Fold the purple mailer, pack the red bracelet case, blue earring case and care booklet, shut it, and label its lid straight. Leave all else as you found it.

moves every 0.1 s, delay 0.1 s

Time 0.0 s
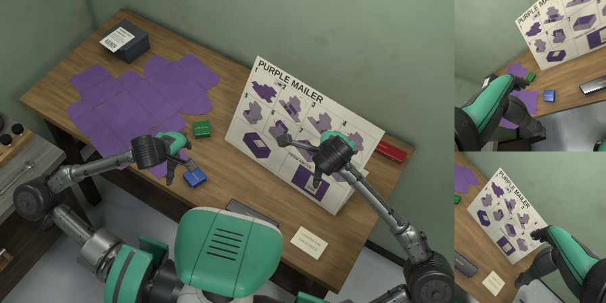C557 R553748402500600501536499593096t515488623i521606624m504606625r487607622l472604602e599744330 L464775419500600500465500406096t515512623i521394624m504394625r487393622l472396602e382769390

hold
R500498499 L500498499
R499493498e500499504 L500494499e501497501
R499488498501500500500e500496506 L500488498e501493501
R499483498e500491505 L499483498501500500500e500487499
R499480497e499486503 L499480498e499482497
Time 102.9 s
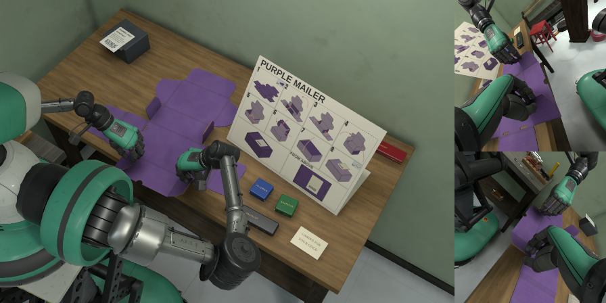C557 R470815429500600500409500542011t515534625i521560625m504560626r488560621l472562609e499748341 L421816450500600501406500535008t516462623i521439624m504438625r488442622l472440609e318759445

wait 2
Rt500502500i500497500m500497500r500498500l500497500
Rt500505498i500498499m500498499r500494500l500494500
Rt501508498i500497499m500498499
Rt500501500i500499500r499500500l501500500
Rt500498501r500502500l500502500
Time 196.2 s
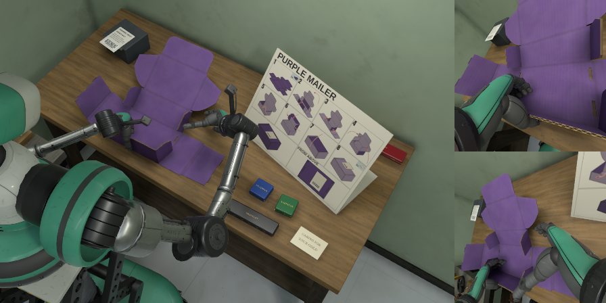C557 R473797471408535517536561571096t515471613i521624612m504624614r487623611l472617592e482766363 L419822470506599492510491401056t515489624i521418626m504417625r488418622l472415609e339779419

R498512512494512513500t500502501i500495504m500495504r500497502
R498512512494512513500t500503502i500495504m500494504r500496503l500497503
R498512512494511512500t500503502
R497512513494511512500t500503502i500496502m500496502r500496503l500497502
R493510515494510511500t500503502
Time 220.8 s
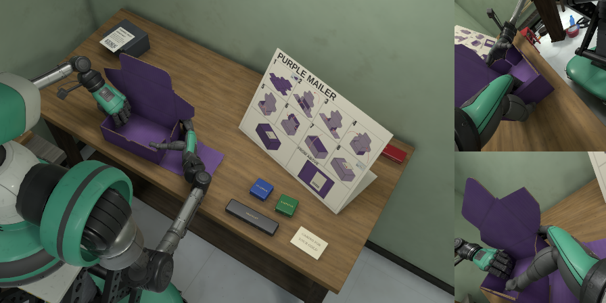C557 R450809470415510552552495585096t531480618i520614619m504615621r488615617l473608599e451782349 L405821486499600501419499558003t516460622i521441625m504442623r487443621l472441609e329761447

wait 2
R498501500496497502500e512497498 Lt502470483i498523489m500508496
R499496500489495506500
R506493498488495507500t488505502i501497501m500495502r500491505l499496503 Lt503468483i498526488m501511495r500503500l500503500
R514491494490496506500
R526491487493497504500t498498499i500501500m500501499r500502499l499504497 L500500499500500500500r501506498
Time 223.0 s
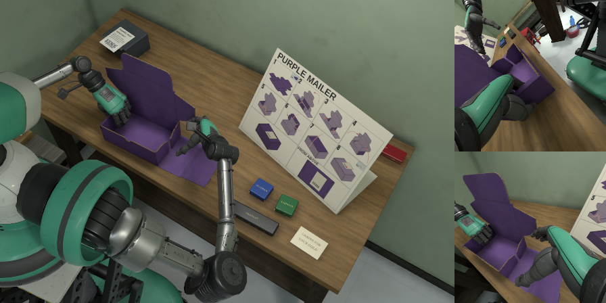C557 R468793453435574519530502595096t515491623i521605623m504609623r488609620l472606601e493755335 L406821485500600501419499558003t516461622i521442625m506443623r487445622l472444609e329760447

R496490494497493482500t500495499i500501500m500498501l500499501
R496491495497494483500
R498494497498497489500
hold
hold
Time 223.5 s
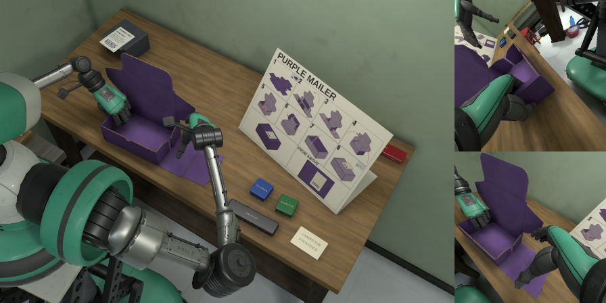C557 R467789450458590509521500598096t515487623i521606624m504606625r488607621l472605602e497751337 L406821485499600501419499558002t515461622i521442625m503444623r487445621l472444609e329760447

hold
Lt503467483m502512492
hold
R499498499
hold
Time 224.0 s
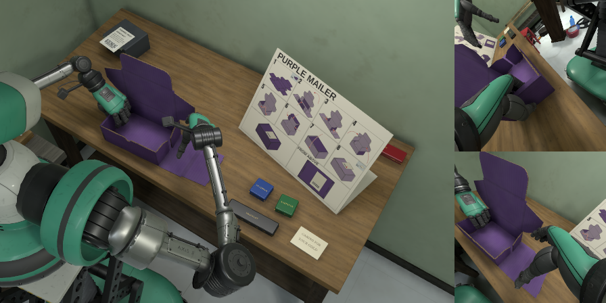C557 R467789450458590509521500598096t515488623i521606624m504606625r488607621l472604602e497751337 L406821485499600501419499558003t515461623i521442625m504444622r487445621l472444609e329760447

R499499499
hold
hold
R500500500
hold
Lt502468483m501513492
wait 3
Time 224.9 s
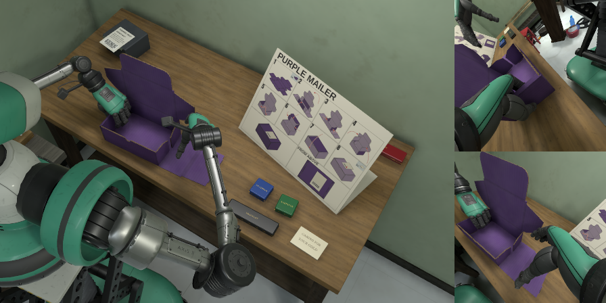C557 R466789450458590509521500598096t515488623i521606624m504606625r488607621l472604602e497751337 L406821485499600501419499558003t516461623i521442625m506444622r487445621l472444609e329760447

hold
hold
Lm498514491
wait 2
Lm504512492
hold
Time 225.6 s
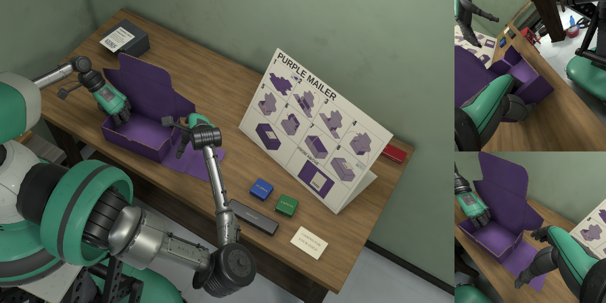C557 R466789450458590509521500598096t515488623i521606624m504606625r488607621l472604602e497751337 L406821485499600501419499558002t515461623i520442625m501445621r487446621l472444609e329760447

Rt500503501i500497501m500497500r500496500l500498501
R496500501501500498500
R490500503502501496500t500504502i500496502r500498500l501500500
R486499505503501495500t500503501i500496501m500498500r500497500l500498501
R485499505503502495500t500510503i500493502m500497501r500494500l500495503
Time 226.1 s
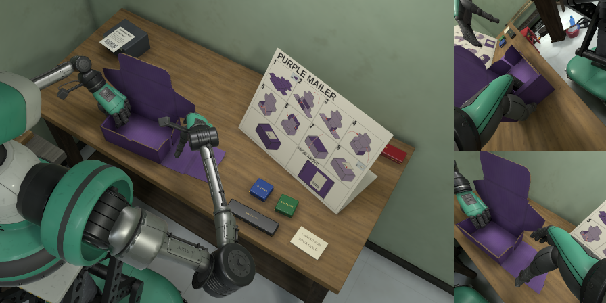C557 R465789450461591511521498598096t515491624i521603625m504603625r488603621l472603603e496752338 L406821485499600501419499558002t516461623i521442625m505444622r488446621l472444609e329760447

R485500505503502495500t500502500i500497500m500496501r500497500l500499500
R485500505502502495500t500507502i500497501r500495500l500498501
R485500505503501494500t500496499i500503499m500500499r500499500 Lm500513492
R486500505503502494500t500501499i500498499m500496500r500495500l500496502
R485500505503502495500t500499499i500498499m500495500r500495500l500496502
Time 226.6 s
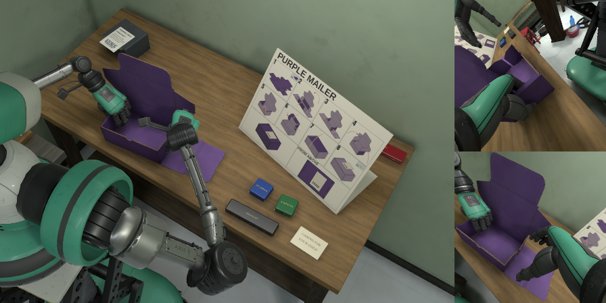C557 R457789453470594516524491597086t515498626i521598626m504599625r488597621l472597606e492758341 L406821485499600501419499558002t516461623i521442625m506444622r488446621l472444609e329760447

R486500505503502495500t500503499i500496499m500495500r500495500
R486500505503501495500t500503500i500496500m500495500r500496500l500497501
R485500504503501494500t500505500i500495500m500495500r500496500l500497501
R485500505503502495500t500504500i500494500m500495500r500495500l500496501
R486501505502502495500t500505500i501495500m500495500r500496500l500496501
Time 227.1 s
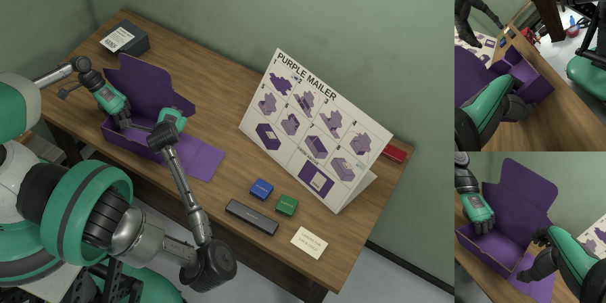C557 R450789456480595522526483595076t515501625i520592625m504592625r488590621l473591608e487764344 L406821485499600501419499558002t516461623i521442625m506444622r488446621l472444609e329760447

R486500505503502495500i501495500m500495500r500496500l500496501
R485500505503502494500t500505500i500494500m500495500r499496500l500496500
R484501504503502494500i500495500m500495500r499495500l500496500
R484501504503502495500t500504500i500495500m500495500r500495500l500496500
R484501504504501495500t500504500i500495500m500495500r500495500l500496500
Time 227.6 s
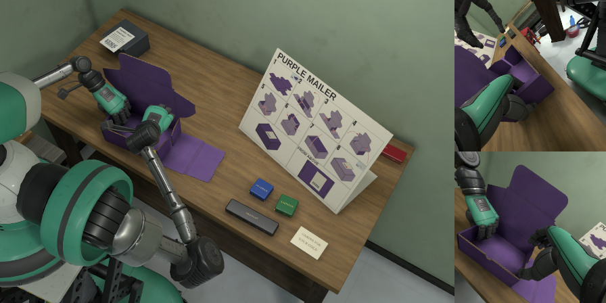C557 R443790459491596528527475593061t515508625i521583625m504584625r487583621l473584609e479770349 L406821485499600501419499558002t516461623i521442625m506444622r488446621l472444609e329760447

R484500505504501495500t500505500i500495500m500495500r500496500l500496500
R484501505505502495500i500495500m500495500r500496500l500496500
R483501505505503495500t500505500i500496500m500495500r500496500l500496500e486508506
R482501505506502495500t500504500i500496500m500495500r500496500l500496500
R482501505506502496500t500505500i500496500m500496500r500496500l500496500
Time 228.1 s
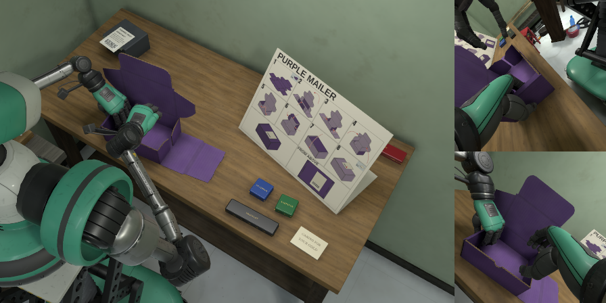C557 R434790462501594535528466590047t515514625i521575625m504576625r487576621l473578609e472774352 L406821485499600501419499558002t516461623i521442625m506444622r488446621l472444609e329760447

R482502504507503496500t500505500i500496500m500496500r500495500l500496500
R481501504508503495500t500506500i500496500m500496500r500496500l500496500
R480502504508502495500t500505500i500496500m500495500r500496500l500496500
R479502505508502496500t500505500i500496500m500496500r500496500l500496500
R480502505508503496500t500505500i500495500m500495500r500496500l500495500
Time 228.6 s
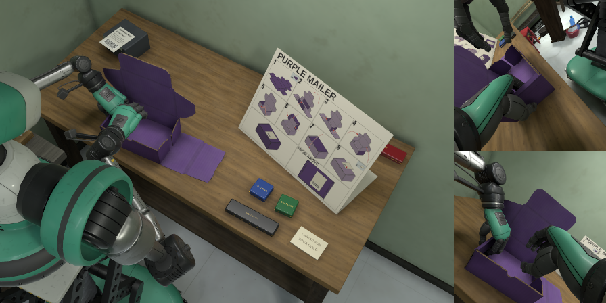C557 R425791465510588547528452583032t515522625i521569625m504569625r487569621l473571609e462778353 L406821485499600501419499558002t516461623i521442625m506444622r488446621l472444609e329760447

R480502504508503496500t500506500i500495500m500496500r500496500l500496500
R480502504508503496500t500506500i500495500m500495500r500496500l500495500e485504507
R480502505508502496500t500506500i500496500m500496500r500496500l500496500
R480502505508502495500t499505500i500496500m500496500r500496500l500495500
R479502505508503495500t500505499m500499500r500495500l500495500
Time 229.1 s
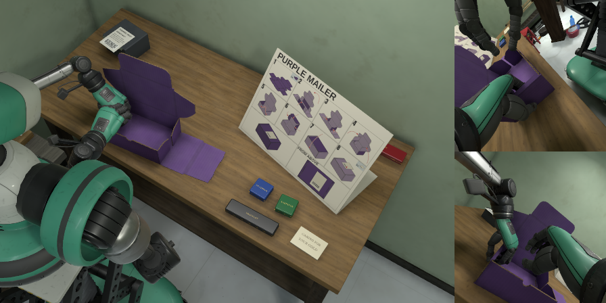C557 R414792468519579559528438574016t516530625i521561625m504561625r487563621l472564609e453781356 L406821485499600501419499558002t516461623i521442625m506444622r488446621l472444609e329761447

R479505506508503496500t501517494i499491497m500495498r500495500l500496500
R480508508508503496500t500503500i500497500m500496500r500498500l500497500
R481511509507503497500t499500501i500497500m500496500r500495500l500494500
R483512510507502497500t499497502i501499501m500496500
R489509507505501498500t500502501i500496501m500495500r500495500l500496500
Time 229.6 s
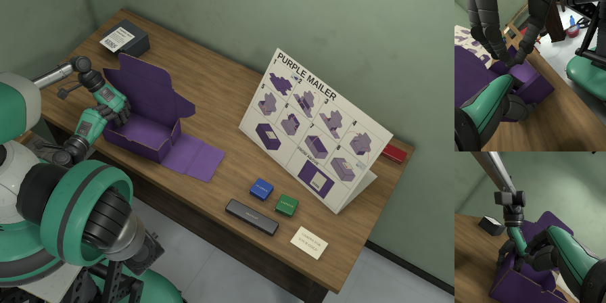C557 R404795472529568568527426562002t515539624i521555625m504556625r487557621l472557610e443782362 L406821485499600501419499558002t516461623i521442625m506444622r488446621l472444609e329761447

R495504503t500503500m500496500r500496500
Rt500504500i500496499r500498500
Rt501510497i499492497m500498499
Rt503524490i499486494m500494497
Rt503524489i499486494
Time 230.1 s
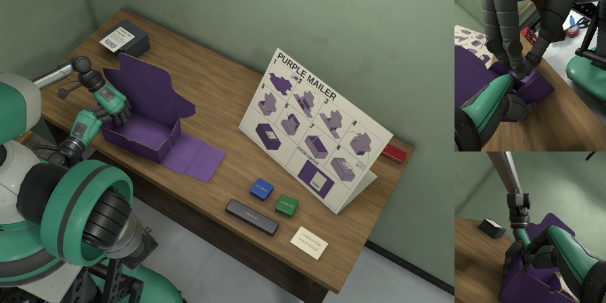C557 R401797475531564570526423559000t515541624i521551626m504551625r487551622l472553610e440782364 L406821485499600501419499558002t516461623i521442625m506444622r488446621l472444609e329761447

R500501500t502513494i499491496m500497498
R500505500t501503499i497496498m500499500
R500508500t501498500i498498499m500500501
R500509500t501499500 Lr501505498
R500509501i500497499
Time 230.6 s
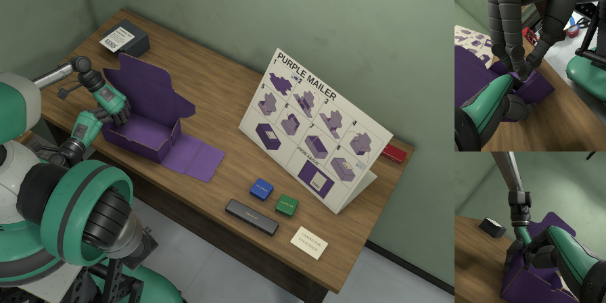C557 R401799475531564570526423559000t514544623i521552626m503550625r487551622l472553610e440782364 L406821485499600501419499558002t516461623i521442625m506444622r488446621l472444609e329761447

R500509501m501500499
R500508501
R500505500
Rt501501499m500498500
Rt503517492i498487495m500494497
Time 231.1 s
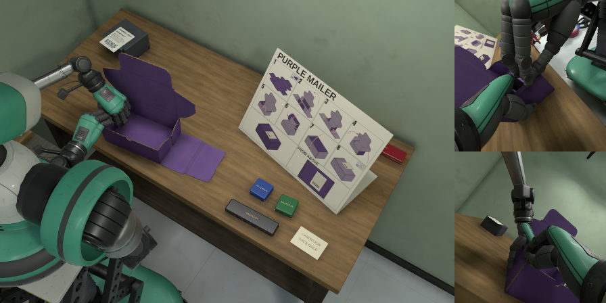C557 R401803475531564571526423558000t514545623i522552626m504551625r487551622l472553610e439781365 L406821485499600501419499558002t516461623i521442625m506444622r488447621l472444609e329761447

Rt505531481i498479489m501489494
Rt505531480
Rt504522487i499484492m500493496
R500501500t505529481i500478489m499490494
R500505501t507532479i502475488m499488494
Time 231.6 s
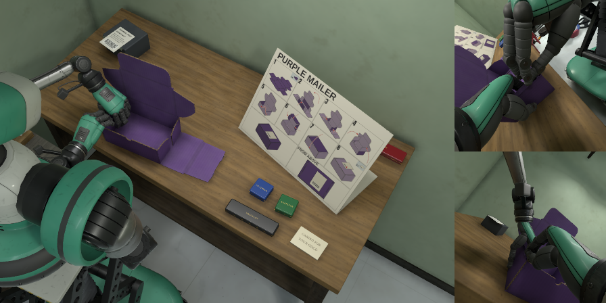C557 R401803475531564570526423559000t513548621i518553626m506551625r487551622l472553610e439781365 L406821485499600501419499558002t516461623i521442625m506444622r488447621l472444609e329761447

R501507502t507531480m500489494
Rt507532479i500474487m499488494 L500499500
R500506501t507532479
Rt507530481r500496500l500496500
Rt508528483i498476488l500498500
